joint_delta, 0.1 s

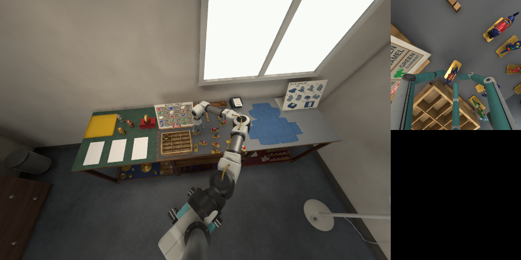R joints 78 73 -96 76 -90 71 24, 500 -517 78, 0 0 -100, -93 36 0, 30, tips 0 -38 200, 12 7 200, -12 7 199. Torso joints 393. Base. Head -44 58. Camera 41 -60 1143, 38 -36 -85, -69 -72 0

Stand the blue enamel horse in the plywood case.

R479488496481504475493499i499500500m500500500 B500500500 E501500
